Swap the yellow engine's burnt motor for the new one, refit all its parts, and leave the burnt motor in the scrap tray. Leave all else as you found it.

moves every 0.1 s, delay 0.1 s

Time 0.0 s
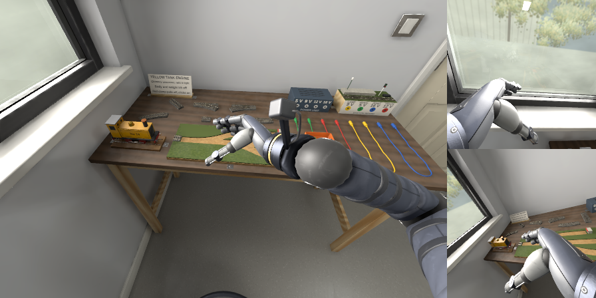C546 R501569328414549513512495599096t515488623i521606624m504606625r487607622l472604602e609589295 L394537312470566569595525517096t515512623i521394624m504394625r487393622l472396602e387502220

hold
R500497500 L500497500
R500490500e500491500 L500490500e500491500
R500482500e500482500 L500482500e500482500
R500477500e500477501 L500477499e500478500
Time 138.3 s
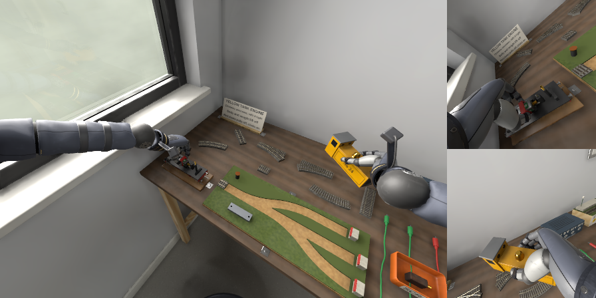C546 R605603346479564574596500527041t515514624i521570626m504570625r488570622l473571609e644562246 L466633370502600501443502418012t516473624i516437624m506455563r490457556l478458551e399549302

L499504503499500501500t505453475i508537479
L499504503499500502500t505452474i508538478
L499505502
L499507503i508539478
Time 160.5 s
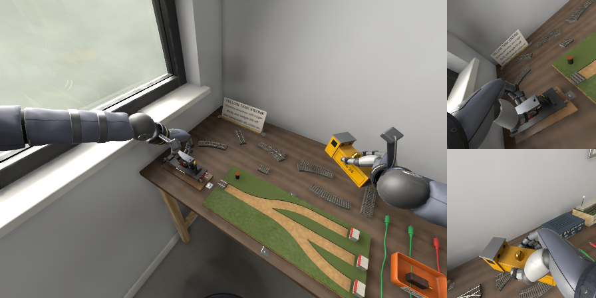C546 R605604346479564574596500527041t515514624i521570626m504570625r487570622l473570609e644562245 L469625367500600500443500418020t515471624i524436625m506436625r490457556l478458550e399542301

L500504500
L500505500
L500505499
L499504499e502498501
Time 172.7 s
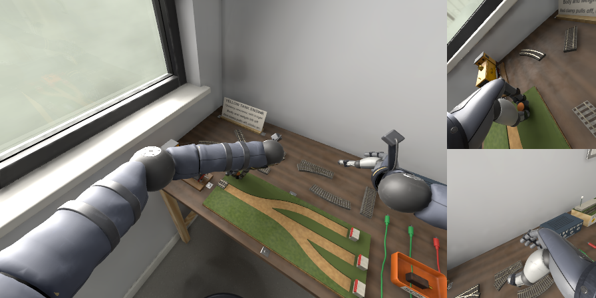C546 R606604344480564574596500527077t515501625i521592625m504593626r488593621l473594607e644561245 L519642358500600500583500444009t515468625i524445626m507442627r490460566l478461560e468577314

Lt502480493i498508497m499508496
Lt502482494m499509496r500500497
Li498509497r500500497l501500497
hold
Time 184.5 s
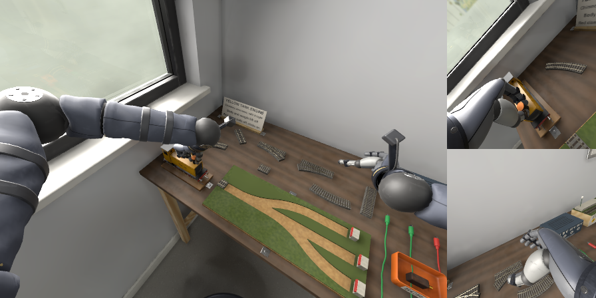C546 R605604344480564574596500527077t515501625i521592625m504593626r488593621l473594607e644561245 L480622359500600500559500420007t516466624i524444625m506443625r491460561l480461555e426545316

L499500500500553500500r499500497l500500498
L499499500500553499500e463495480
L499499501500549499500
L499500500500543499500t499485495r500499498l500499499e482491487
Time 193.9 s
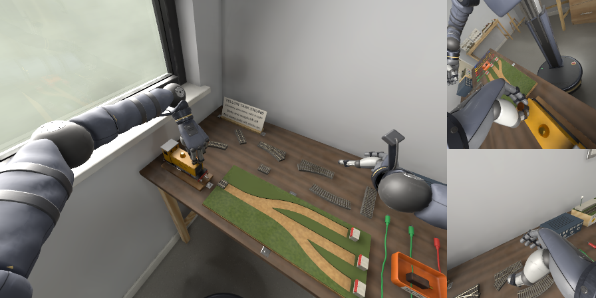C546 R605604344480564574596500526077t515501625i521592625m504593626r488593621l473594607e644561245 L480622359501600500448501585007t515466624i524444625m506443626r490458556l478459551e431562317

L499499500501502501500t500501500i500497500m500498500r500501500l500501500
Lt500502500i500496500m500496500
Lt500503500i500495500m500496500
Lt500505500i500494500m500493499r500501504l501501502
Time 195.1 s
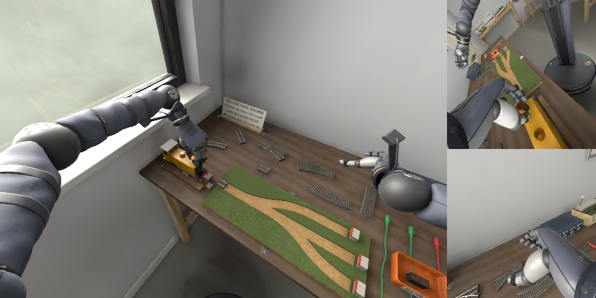C546 R605604344480564574596500527077t515501625i521592625m504593626r488593621l473594607e644561245 L479622359499600500418499557022t515472625i524435625m506435625r490460564l478460558e419562313

L501499499501447500500
L501499500500454499500l500500501e471480483
L501498500501463499500
L500499500501467500500
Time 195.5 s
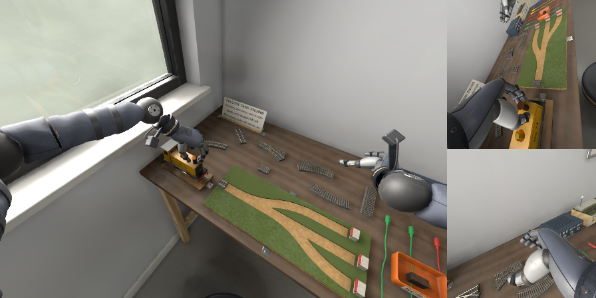C546 R606604344480564574596500527077t515501625i521592625m504593626r488593621l473594607e644561245 L479622360499600499401499484022t515472625i524435625m506435625r490460566l479461559e402556304

L500500499500468499500
L500500499500470499500
L501500499500471500500e499494499
L501500500500472500500e498509499
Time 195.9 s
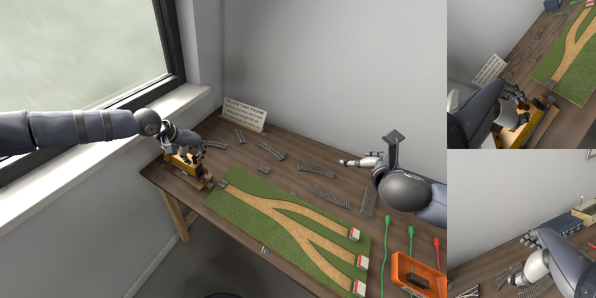C546 R606604344480564574596499527077t515501625i521592625m504593626r488593621l473594607e644561245 L479622359499600500420499440022t515472625i524435625m506435625r490460566l478461560e399547302

L500500501500468500500
L499500501500463500500
L500499501501459500500
L501499501501453500500
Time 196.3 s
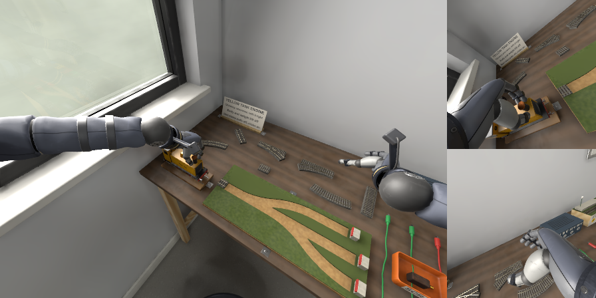C546 R606603344480564574596499527077t515501625i521592625m504593626r488593621l473594607e644561245 L480621359499600499458499409022t515472625i524435625m506435625r490460566l478461560e400550302

L501500501500448500500
L501500500500446500500e540510522
L500500500500446501500
L500501500499446501500e545511518
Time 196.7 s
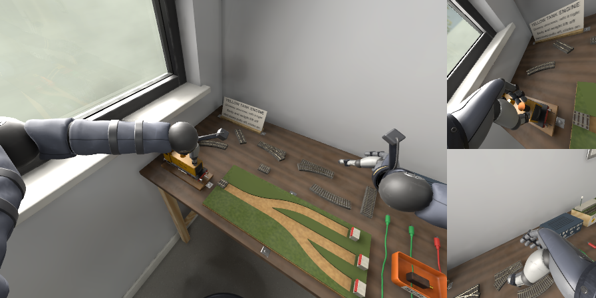C546 R606604344480564574596499526077t515501625i521592625m504593626r488593621l473594607e644561245 L480621360501600500533500405022t515472625i524435625m506435625r490460566l478461560e412555310

L500502499499446500500e546503516
L501500499499446501500e547488514
L500499499499446501500t500495500i500504500m500504500e543489510
L500499500500445500500t500494500i500505500m500505500e536500506
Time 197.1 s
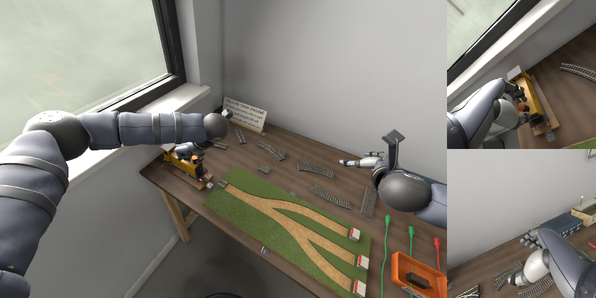C546 R606604344480564574596499526077t515501625i521592625m504593626r488593621l473594607e644561245 L480621359500600500591500460022t515472625i524435625m506435625r490460566l478461560e432556317

L500500500500449500500i500505500m500505500
L500500500500469500500t500499500i500505500m500505500
Li500505500m500505500
Li499505500m500503500
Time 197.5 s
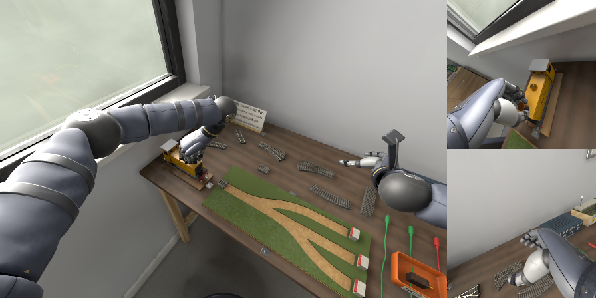C546 R605604344480564574596500526077t515501625i521592625m504593626r488593621l473594607e644561245 L480621359500600500596500527012t515468625i524441625m506440625r490460566l478461560e443558319

L499500499500504500500i499506500m500499500
L500500500500523500500t500497500i500503500m500501500
L500500501500544500500t500490497i499503498m500504498r500500499l500500499e480483499
L500500500500552500500t501485495i499505497m499507497r500500497l500500497
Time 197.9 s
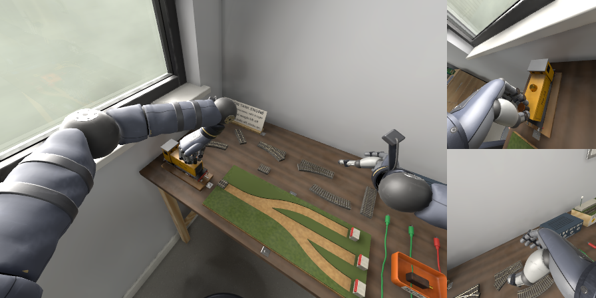C546 R606604344480564574596500527077t515501625i521592625m504593626r488593621l473594607e644561245 L479621359500600500599500513011t515469625i524445626m507442626r490460566l478461560e441557319

L499500499500553500500t501481493i498507496m499510495l501500497
L499499499500554500500i498508497m499509496r500500497e463483491
L499499499500554500500r500500497l501499498
L498499499500553500500t499483494l501499498e459487485
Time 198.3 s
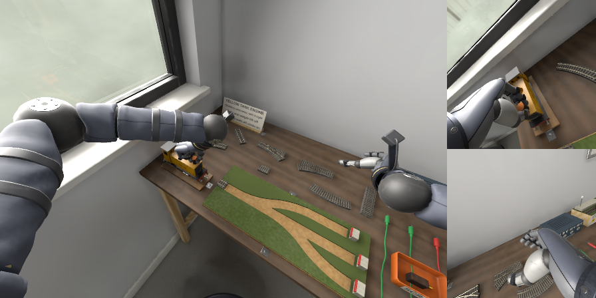C546 R605604344480564574596500527077t515501625i521592625m504593626r488593621l473594607e644561245 L480622359500600500577500437007t517466624i524445625m506443625r490460563l479461557e427549316

L498499500500553500500r500500497l500500498
L498499500500554500500t498484494r500500497l500500498e458493479
L498499500500553500500
L498499500500547499500r500499497l500499498e472494482
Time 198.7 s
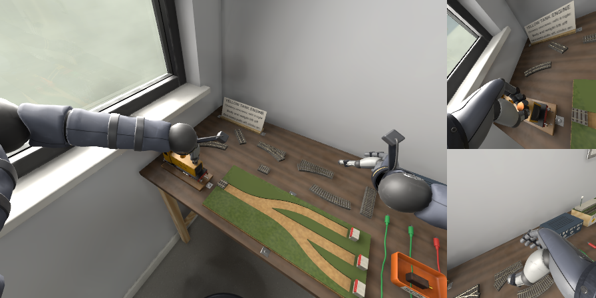C546 R605604344480564574596500527077t515501625i521592625m504593626r488593621l473594607e644561245 L480622359499600500505500400007t517465624i524445625m506443625r490460560l479460554e410545309

L497499500499541499500
L498499500499536499500
L498499501500531499500t497485495r500499499l500499498e497489496
L497499501500527499500
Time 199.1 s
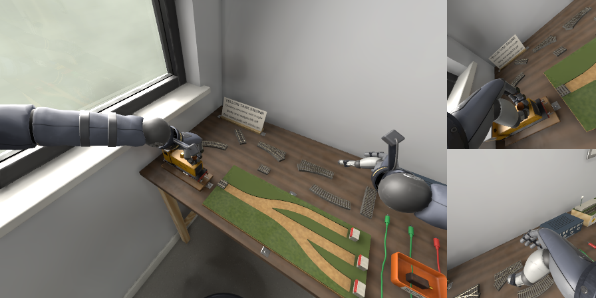C546 R605604344480564574596500527077t515501625i521592625m504593626r488593621l473594607e644561244 L480622359499600499443499418006t516465624i524445625m506442625r490459557l478459552e401542303

L498499502500525500500
L498499502500525500500m500510495r499498499e494525499
L498499502500528500500e492541498
L497499502499531499500
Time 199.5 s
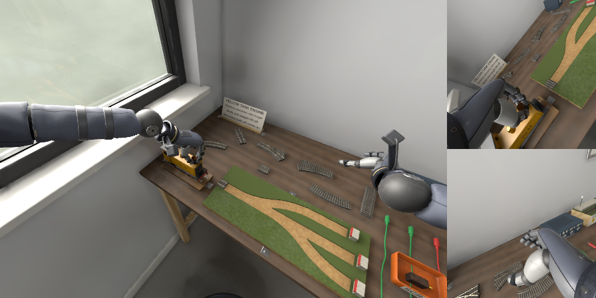C546 R605604344480564574596500527077t515501625i521592625m504593626r488593621l473594607e644561245 L480622359499600500415499448007t516465624i524445625m506442625r490458556l478458551e400544303

L498499502499533499500
L498499502499539500500
L499499502499547500500e530516517
L499500502499551499500
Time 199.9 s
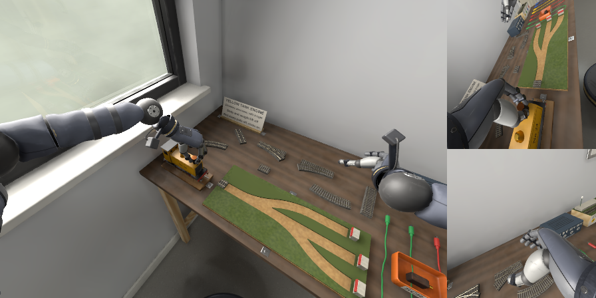C546 R605603344480564574596500527077t515501625i521592625m504593626r488593621l473594607e644561245 L480621359499600500400499498007t516465624i524445625m506442625r490457556l478458550e404557305

L499499502499553499500e549506523
L500499501499554500500
L500499501499553501500t498487496i498507497m499510496
L500499501499537500500t499494498i499503499m500504498e543497512
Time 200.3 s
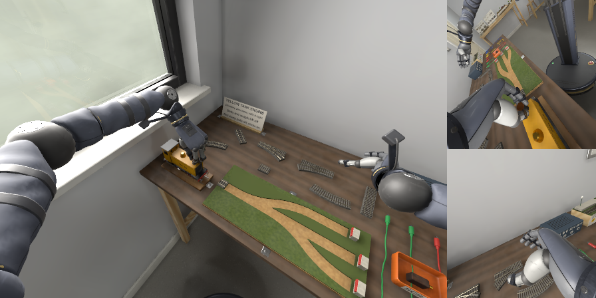C546 R606604344480564574596500526077t515501625i521592625m504593626r488593621l473594607e644561245 L480621359500600501430500571007t515465624i524445625m506442625r490457556l478458550e424561315

L500499501499516500500t501500500i500499500m500499500
Lt500501500i500498500m500498500
Lt500503500i500497500m500497500
Lt499504500i500496500m500496500
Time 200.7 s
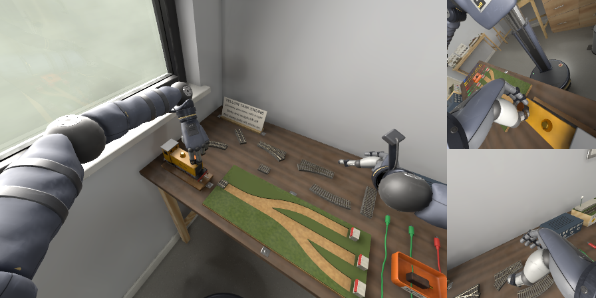C546 R606603344480564574596499527077t515501625i521592625m504593626r488593621l473594607e644561245 L479621359500600500458500591010t516467624i524443626m506440626r490457556l478458550e435560318

Lt500506500i500492500m500494500r500501502l500501501
Lt500503500i500493500m500496500r500502506l501502505
Lr500501504l500502504
L500500499500499500500i500499500r501503504l501501506
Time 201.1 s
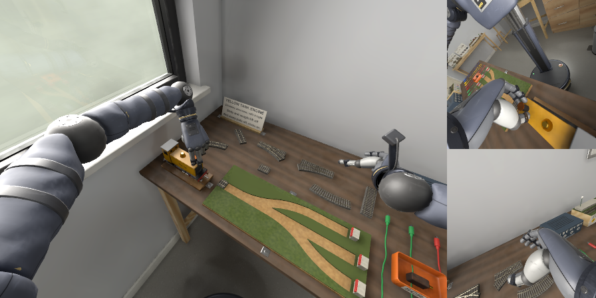C546 R605604344480564574596500527077t515501625i521592625m504593626r488593621l473594607e644561245 L479621359500600500458500591021t515472624i524436625m506435626r490458558l478459552e435560318

L500500500500483500500r501502504
L500500500501462500500l501501504
L499500500501450500500r500500502l500500502e446500483
L498499499500446500500r500500502
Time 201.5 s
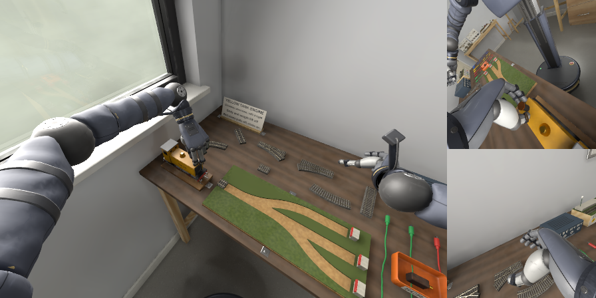C546 R605604344480564574596500527077t515501625i521592625m504593626r488593621l473594607e644561244 L479622359499600500434499575022t515471624i524435625m506434626r491461564l479461558e426561315

L499499499500446499500r499499501l500500501e450493477
L501499499500447499500r500499501
L501499500500453499500r500499501e469479482
L501499500501461499500
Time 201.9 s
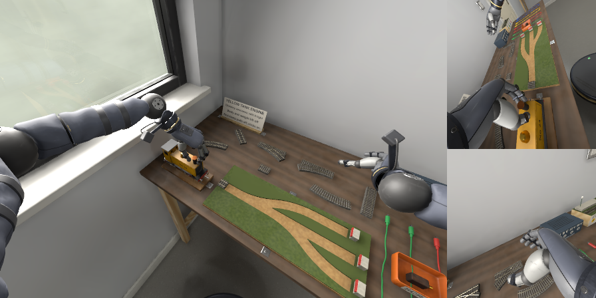C546 R606604344480564574596499527077t515501625i521592625m504593626r488593621l473594607e645561245 L480622360498600500400498504022t515471624i524435625m506434626r490460565l479461560e405558306

L500499500501466500500
L500500499500468500500e495473495
L500500499500471499500
L501499499500474499500e508471502
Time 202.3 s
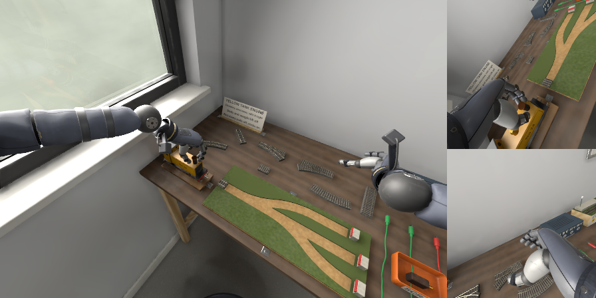C546 R606604344480564574596499527077t515501625i521592625m504593626r488593621l473594607e644561245 L479622360499600500413499451022t515471624i524435625m506434626r490460566l479461560e400547302

L501500499500474500500
L500500500500473500500
L500500500500469500500
L500499501500464500500e508508507
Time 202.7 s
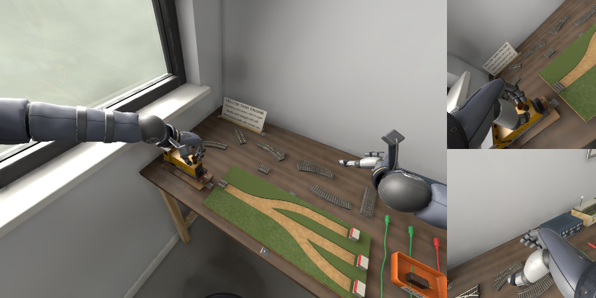C546 R605604344480564574596500526077t515501625i521592625m504593626r488593621l473594607e644561245 L479622359499600500439499421022t515471624i524435625m506434626r490460566l479461560e402539303

L500500501500460500500
L501500501500454500500e524508516
L501500501500448500500e535505520
L500500500500446500500
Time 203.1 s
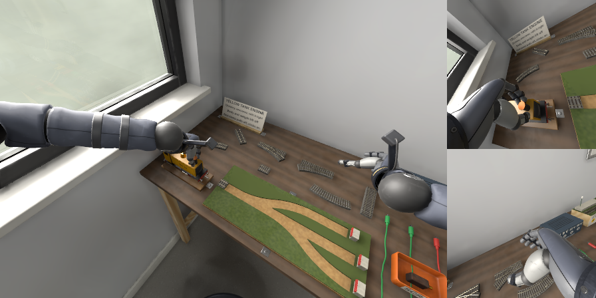C546 R606604344480564574596499526077t515501625i521592625m504593626r488593621l473594607e644561245 L480622359500600499496499400022t515471624i524435625m506434626r490460566l479461560e408543308

L500500500500446501500e543509519
L500500500500446501500
L500500500500446501500e541515513
L500501499499445500500
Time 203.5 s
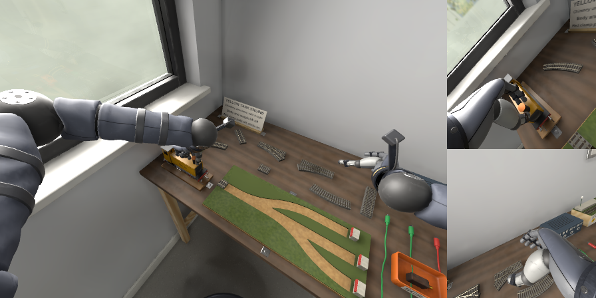C546 R606604344480564574596500526077t515501625i521592625m504593626r488593621l473594607e644561245 L479621360500600501571500429022t515471624i524435625m506434626r490460566l479461560e426547316

L500501499499445500500t500495500i500505500m500506500e535516507
L500501499499446500500e534507505
L501500499500454500500i500506500m500506500
L500500500500474500500t500501500i500506500m500506500
